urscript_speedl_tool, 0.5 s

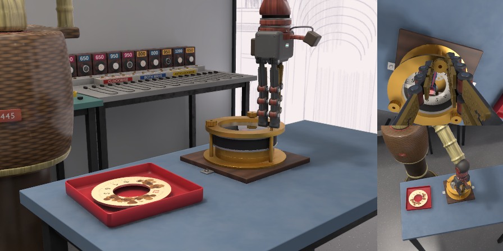R 175 215 978, 0 100 0, -53 0 -85, 22. Camera 334, 0 23 97, 100 1 0

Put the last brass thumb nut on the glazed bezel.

speedl(in_tool([0.003, 0.004, -0.001, 0.00, 0.00, 0.00]), a=5)
rq_move(228)
